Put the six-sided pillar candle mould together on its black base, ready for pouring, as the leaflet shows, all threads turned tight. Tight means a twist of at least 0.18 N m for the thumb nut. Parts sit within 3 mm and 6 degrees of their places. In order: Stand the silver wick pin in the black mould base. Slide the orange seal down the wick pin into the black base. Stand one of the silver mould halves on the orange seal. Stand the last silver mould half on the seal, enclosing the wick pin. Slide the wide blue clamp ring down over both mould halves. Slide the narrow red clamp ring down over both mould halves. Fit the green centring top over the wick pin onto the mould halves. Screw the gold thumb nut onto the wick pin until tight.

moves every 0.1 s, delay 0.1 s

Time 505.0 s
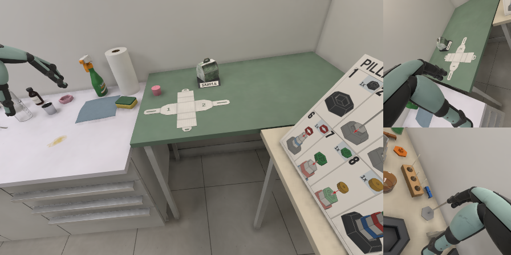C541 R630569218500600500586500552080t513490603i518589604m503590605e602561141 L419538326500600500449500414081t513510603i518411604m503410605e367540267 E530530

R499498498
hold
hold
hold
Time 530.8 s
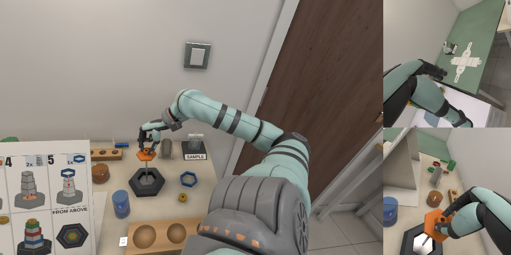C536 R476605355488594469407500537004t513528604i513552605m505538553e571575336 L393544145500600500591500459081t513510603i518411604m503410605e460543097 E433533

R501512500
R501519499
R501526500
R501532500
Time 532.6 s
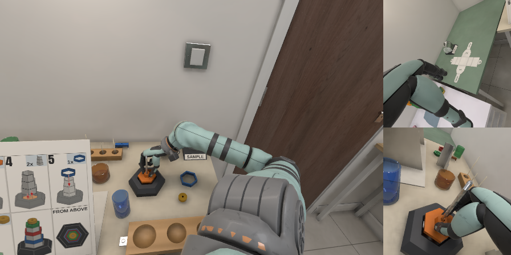C535 R476631356487594468407499536005t514528604i513552605m505538553e569591331 L393544145500600500591500460081t513510603i518411604m503410605e460543098 E433533

R501508501
R500509500500499499500
R500509500
R501509501
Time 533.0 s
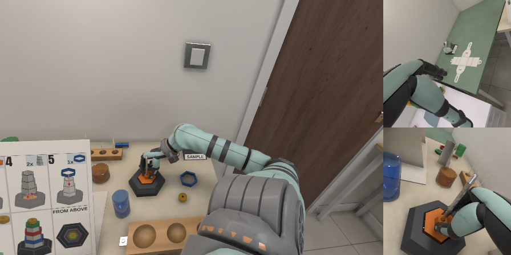C535 R476633356488594468406500535005t513527604i513552605m505538553e568592330 L393544145500600500591500460081t513510603i518411604m503410605e460543098 E433533

R501509501
R501508500
R501508500
R501508500
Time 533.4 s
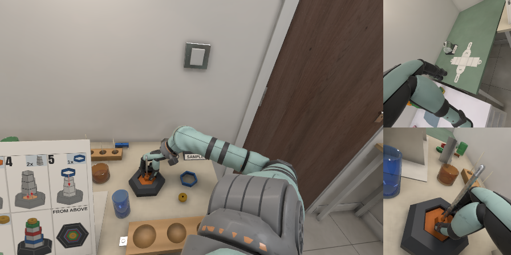C535 R476636356488594468406500535005t513528604i513552605m505538553e568594330 L393544145500600500591500460081t513510603i518411604m503410605e460543098 E433533

R501507500
hold
hold
hold
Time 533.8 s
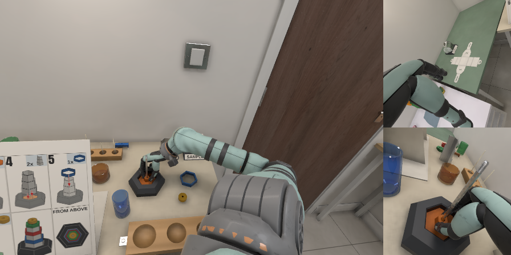C535 R476636356488594469406500535005t513528604i513552605m505538553e567594330 L393544145500600500591500460081t513510603i518411604m503410605e460543098 E433533

R500500502
hold
hold
hold
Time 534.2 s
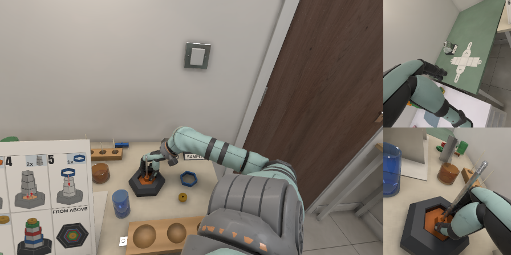C536 R476636356488594468406500535005t513527604i513552605m505538553e568594330 L393544145500600500591500459081t513510603i518411604m503410605e460543098 E433533

hold
R500499500
hold
hold
hold
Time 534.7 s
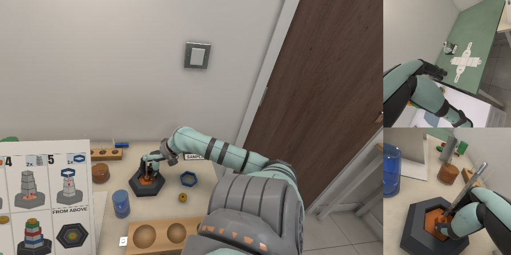C536 R476636356489594468406500535005t513527604i513552605m505538553e568593330 L393544145500600500591500459081t513510603i518411604m503410605e460543097 E433533

R500499500
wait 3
R501503500t500511497i502490497
R502506500t500504499i501497499
Rt500499500i500501500
R501504500t499498500
Rt499497500i499501500
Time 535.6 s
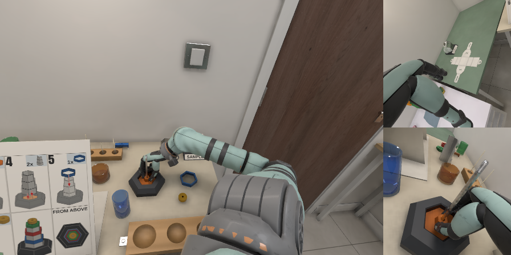C535 R476636356488594469406500535006t514527604i513554605m505538553e568594330 L393544145500600500591500460081t513510603i518411604m503410605e460543098 E433533

R501501500t499496500i500502500
R501492500t499494500i500505500
R501480500i500505500
R501466500i500503500m500499502
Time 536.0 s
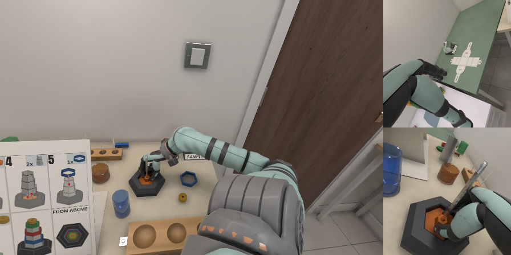C536 R476634355489594468406500535012t513523604i513557605m505538553e569591330 L393544145500600500591500459081t513510603i518411604m503410605e460543097 E433533

R501457499i500501500m500499505
R500454499m500498506e504476510
R500454500m500499506
R500455500t500499501m500500505
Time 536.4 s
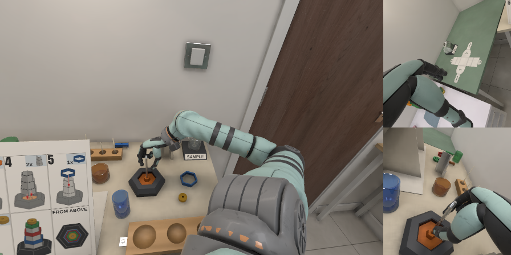C536 R476616356488594469406500535014t513521604i513559605m505536558e570580335 L393544145500600500591500459081t513510603i518411604m503410605e460543097 E433533

R500458500
R500467499
R501478499499500501500
R501488500
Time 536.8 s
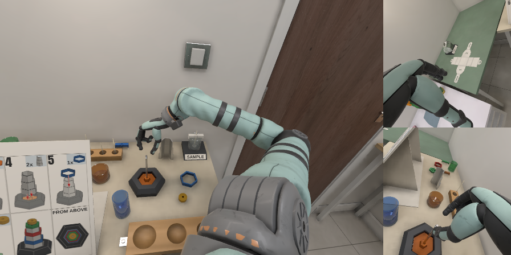C536 R476600355488594468406500535015t513520605i513559605m505536562e571572338 L393544145500600500591500459081t513510603i518411604m503410605e460543097 E433533

hold
hold
hold
Rt500499500i500501501m500500501
Rt500493501i501508502m499501509
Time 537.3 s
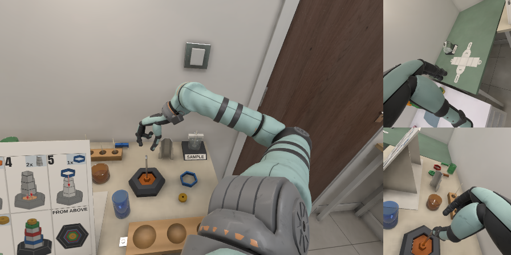C536 R476598355488594468406500535015t513520605i513559605m505536562e571571338 L393544145500600500591500459081t513510603i518411604m503410605e460543097 E433533

Rt500482501i502518502m498512530
Rt500474499i504523500m498531540
Rt500476498i504520498m499549534
Rt500484497i505514497m501539516
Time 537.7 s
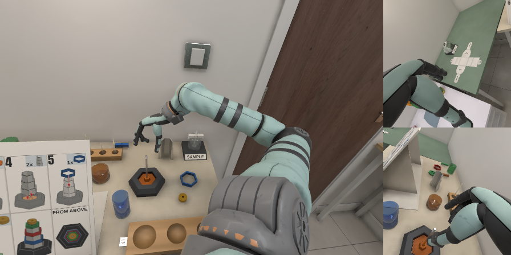C536 R476598355488594468406500535062t512497605i516582606m503561602e571571338 L393544145500600500591500459081t513510603i518411604m503410605e460543097 E433533

Rm502528503
hold
hold
hold
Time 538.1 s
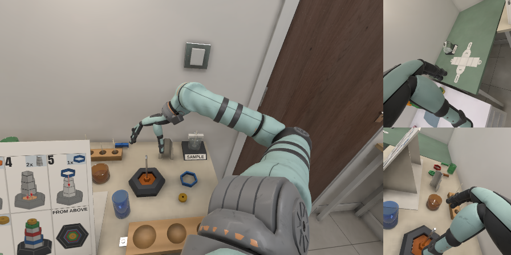C536 R476598355488594468406500535080t512490603i520588605m505589605e571571338 L393544145500600500591500459081t513510603i518411604m503410605e460543097 E433533

hold
R490499499500498500500t500509501i500495500m500495500
R478500499499495500500t500515501i500490500m500490500
R466501498498492500500t500516501i500489500m500488500
R455502498498490501500t500514500m500488500e459492525
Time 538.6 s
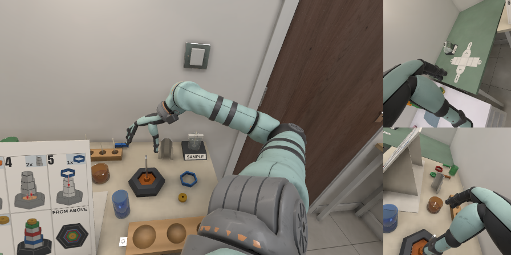C536 R469599355490593466405500530069t513500604i519580607m505583605e562569344 L393544145500600500591500459081t513510603i518411604m503410605e460543097 E433533

R450503498498488501500t500513500i501492499m500488500e451494525
R449502498498488501500t500514500i501489500m500488500e448501521
R449502498497489501500t500514500i500488500m500488500
R448502498497488501500t500511500i500488500m500488500
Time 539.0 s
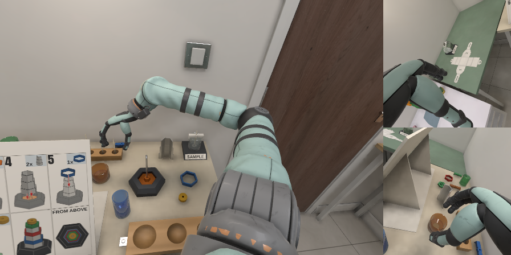C536 R448600354496592461401501512040t512515604i520569605m505568605e540569354 L393544145500600500591500460081t513510603i518411604m503410605e461543097 E433533

R447502497498488502500t500505500i500488500m500488500
R447502496498488501500t500502500i500495500m500495500
R447502496498488501500t500502500i500495500m500495500
R447503496498488501500i500499499m500499499
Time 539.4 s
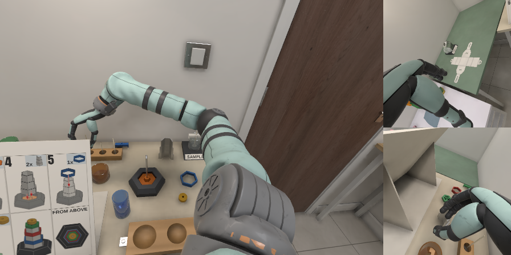C536 R425602354503590456400501494022t512523604i520557605m505557605e511576354 L393544145500600500591500460081t513510603i518411604m503410605e461543097 E433533

R451507496498489500500t501506498i499496499m500497499
R457511495498490500500t500499500i500499500m500499500
R473515496499494500500t501504499i500498500m500498500
R490517497501497500500t500498501i500500501m500500501
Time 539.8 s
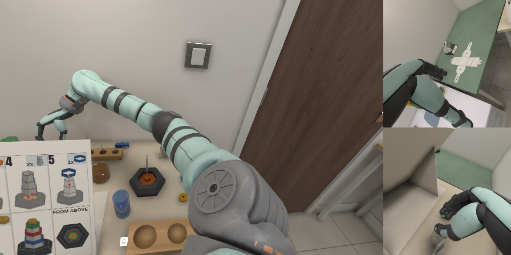C536 R405606353511588454402500478016t513526604i520555605m505555605e486576347 L393544144500600500591500460081t513510603i518411604m503410605e461543097 E433533

R499511498501499501500t500501500m500499500
Rt500506499i500497499m500497499
Rt500499501i500499500m501500500
Rt500498501m500501500
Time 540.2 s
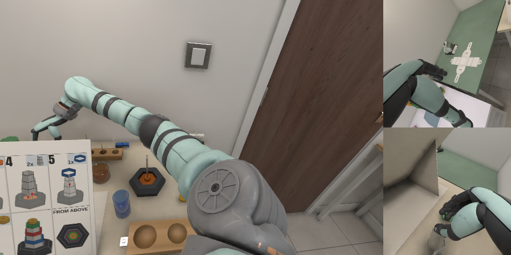C536 R404610352511588454403500477012t513528604i520553605m505553605e485577346 L393544144500600500591500459081t513510603i518411604m503410605e461543097 E433533

R500500500t500496501
R501505500
R502511500500499500500
R502514500
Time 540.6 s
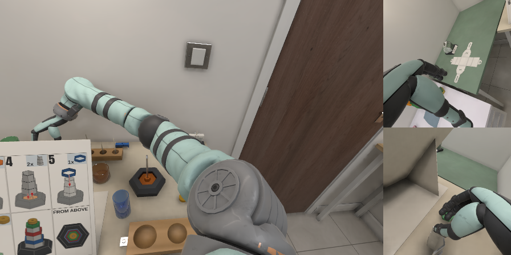C536 R404612353511588455403500476016t513525605i520554605m505554605e484578345 L393544144500600500591500459081t513510603i518411604m503410605e461543097 E433533

R502514500t500504500i500497500m500498500
R501512500t500506500i500494500m500496500
R501509500m500496500
Rt500505500i500494500m500496500
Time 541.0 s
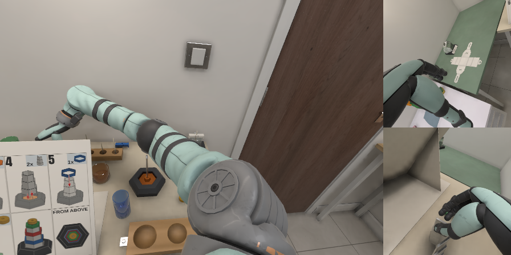C536 R404619353511588454403500476010t513528605i520550606m505552605e483580344 L393544144500600500591500459081t513510603i518411604m503410605e461543097 E433533

Rt500505500i500494500m500495500
Rt500505500i500494500
R501499500t500505499m500495500
Rt500500499i500498499m500495500
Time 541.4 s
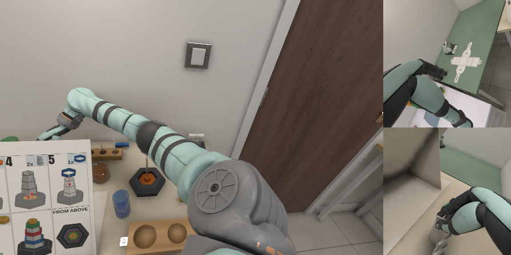C536 R404619353511588455403500476001t513532605i521546606m505547605e483580344 L393544144500600500591500459081t513510603i518411604m503410605e461543097 E433533

Rm500495500
Rt500508498i499494498m500499499
Rt501516495i498493498m500498498
R502497500t502522492i498493497m500496496
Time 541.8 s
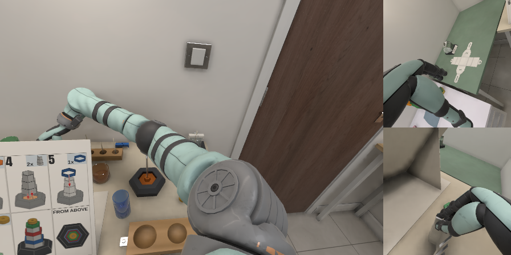C536 R404620353511588455403500476000t513531605i520542605m505544605e483580344 L393544144500600500591500459081t513510603i518411604m503410605e461543097 E433533

R502489499
R501479499i497491497m499492496
R504466500t503517493
R509459501500502500500
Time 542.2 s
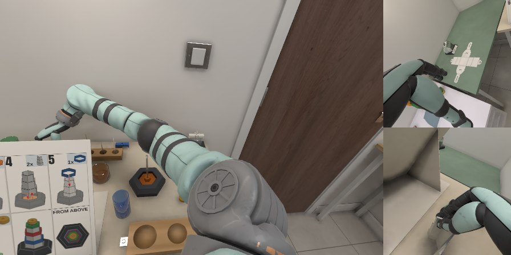C536 R404614352511588455403500476000t512534604i520543606m505546605e485577346 L393544144500600500591500459081t513510603i518411604m503410605e461543097 E433533

R525466504500506500500
R540479506499510500500
R549490507499512500500
R552497507499513500500
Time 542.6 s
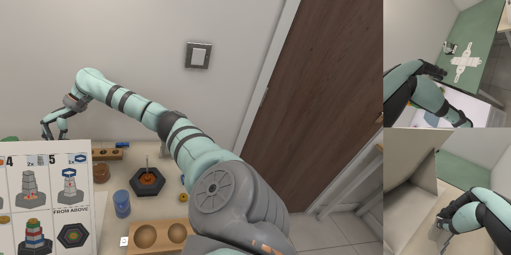C536 R416602354506589454401500487000t512534605i520543606m505546605e507576354 L393544144500600500591500459081t513510603i518411604m503410605e461543097 E433533

R552499506499514500500
R552499506499514500500
R552499506499513500500
R552499506500513500500
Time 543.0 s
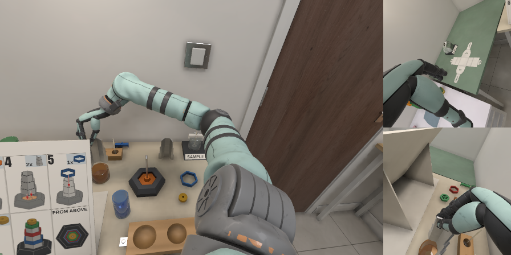C536 R441601357495588454401500511000t512534605i520543606m505546605e535571354 L393544145500600500591500459081t513510603i518411604m503410605e461543097 E433533

R552499506500513499500e557483487
R551499507499513499500e551491483
R549500507499512500500e548500479
R546502506500511500500e543505477
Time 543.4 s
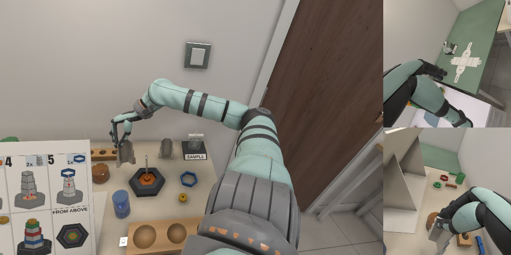C536 R459601359487588455404500528000t512534605i520543606m505546605e559567347 L393544145500600500591500459081t513510603i518411604m503410605e460543097 E433533

R533509503500508499500e530509481
R518516500500504499500
R508517496
R504512492
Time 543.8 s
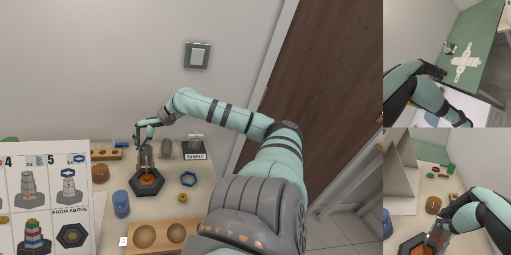C536 R471608359483588456407500537000t512534605i520543606m505546605e567571341 L393544145500600500591500459081t513510603i518411604m503410605e460543097 E433533

R502505494
R501500498500501500500
hold
hold
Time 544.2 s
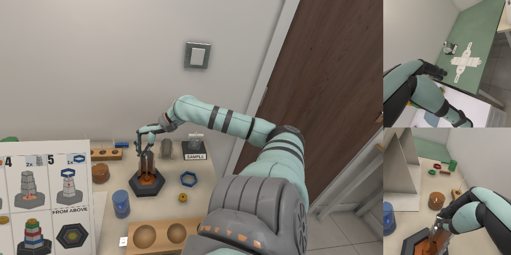C536 R471610358482588457407500538000t512534605i520543606m505546605e568572340 L393544145500600500591500459081t513510603i518411604m503410605e460543097 E433533

R501500499500505500500
R502501498501509499500
R502501498501510499500t504517493m500491495
R502501498501509499500
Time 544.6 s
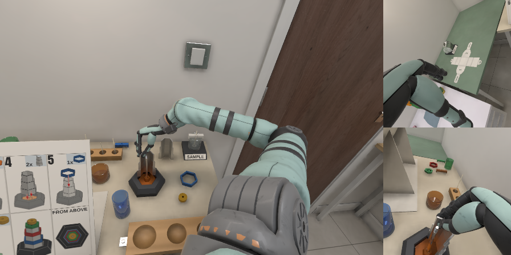C536 R472610358480589459411501546000t512534605i520543606m505546605e570571338 L393544145500600500591500459081t513510603i518411604m503410605e460543097 E433533

R501503499
R501506500
R501508500
R500507499
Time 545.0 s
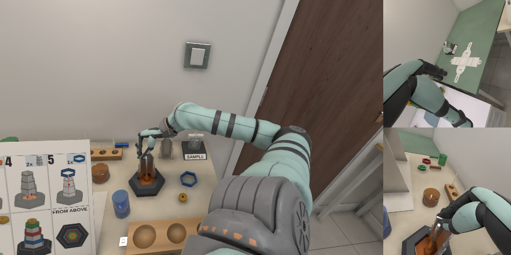C536 R472613357478589461414501551000t513534605i520543606m506545605e571572338 L393544145500600500591500459081t513510603i518411604m503410605e460543097 E433533

R500504499
R501500499
hold
hold
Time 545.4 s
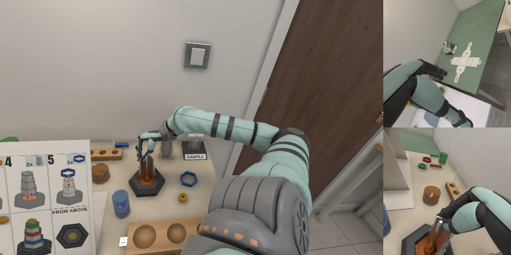C536 R472615357478589461414501551000t513534605i520543606m506545605e570572338 L393544145500600500591500459081t513510603i518411604m503410605e460543097 E433533

Rt503513495i499493497m499493496
R501499501t501505499i500498499m499498499
Rt500499500i500501500m500501500
R501499500500501500500t500499500i499501500m500501500
R501499500t500498500i499502501m500502500
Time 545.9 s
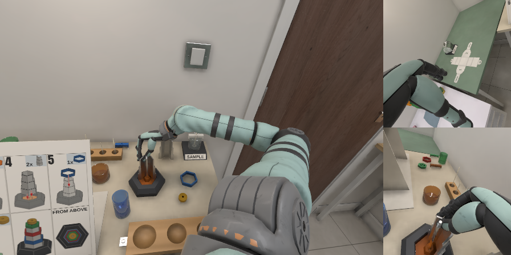C536 R472615358478589461414501551000t513533605i520545606m506547605e571572338 L393544145500600500591500459081t513510603i518411604m503410605e460543097 E433533

R501497501t500497500i499502500m500502500
R500491500t500494500i499506500m500506500
R500483499t500493500i500507500
R501476499t500493499i500505499m499503500
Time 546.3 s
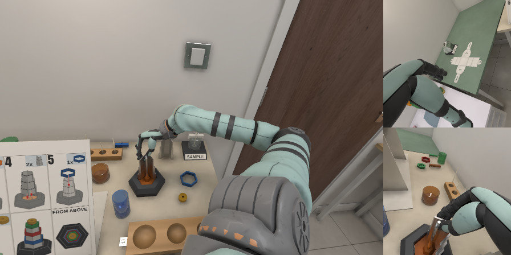C536 R472612358477589461415501552007t512529605i519548606m506550605e571570338 L393544145500600500591500459081t513510603i518411604m503410605e460543097 E433533

R501473500i501502499m499500500
R500477499t501496499
R500484499t500499500
R501492500t500502501
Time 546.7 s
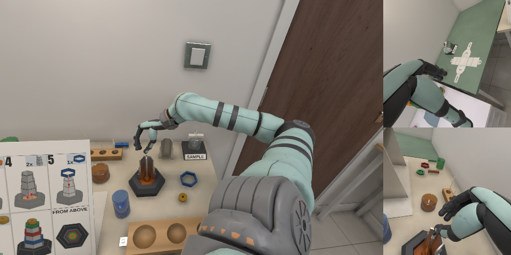C536 R472603358477589461414501552015t513524604i520552605m505552605e571566339 L393544145500600500591500459081t513510603i518411604m503410605e460543097 E433533

R501497500t500503501
hold
Rt500502500
hold
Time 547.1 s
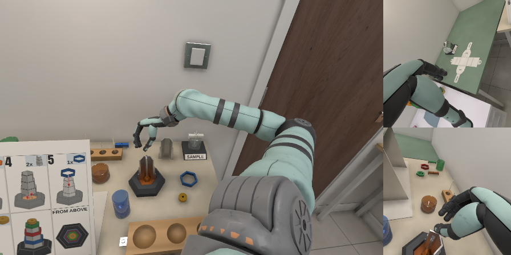C536 R472602358477589461414501552013t513526605i520552605m505552605e571566339 L393544145500600500591500459081t513510603i518411604m503410605e460543097 E433533

R501494500e500497500 L501495499e500497500
R501488500500500501500e501490500 L502489499e500491499
R501482499e501483500 L502482499e501484499
R502477499e501478501 L503477499e501480499
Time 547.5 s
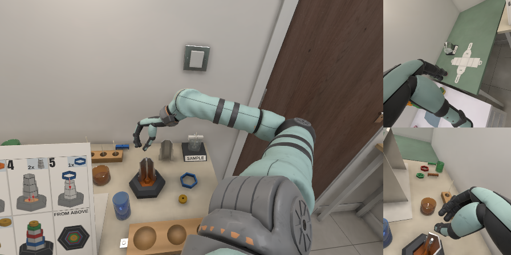C535 R470601359477589461414500552012t513527605i520552605m505552605e570566340 L391544145500600500591500460081t513510603i518411604m503410605e459543098 E433533

R502475499e501477502 L502475499e500479499
R500475500e501477501 L501475499e499478499
R500477500e500477502 L500477500e500478499
R500480500e501478501 L500480500e502480499
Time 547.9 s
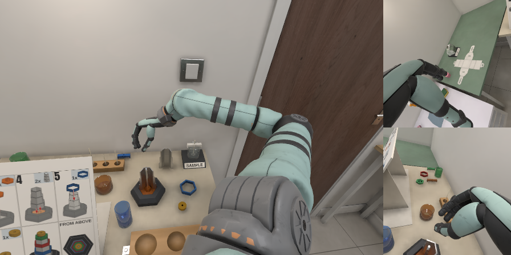C534 R465600361477589461414500552012t513527605i520552605m505552605e565566343 L387542147500600500591500460081t513510603i518411604m503410605e453543100 E433533

R500483500e501482501 L500484500e502483499
R500484499e500484501 L500484500e501485499
R500484499e501483500 L500484500e501485499
R500483500e500483500 L500484500e501484499
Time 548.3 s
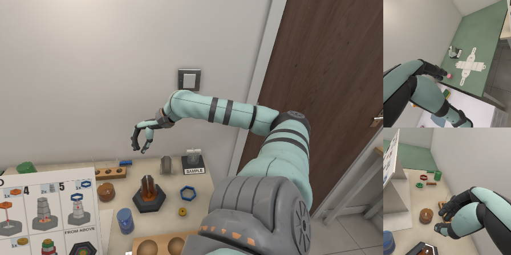C534 R462600362477589461414500552012t513527605i520552605m505552605e563564344 L385543148500600500592500460081t513510603i518411604m503410605e451542101 E433533

R501481500e500481501 L500481500e501482499
R501482500e500481501 L500481500e501482499
R500484500e500482501 L500483500e501483499
R500483500e500481501 L500483500e501483499
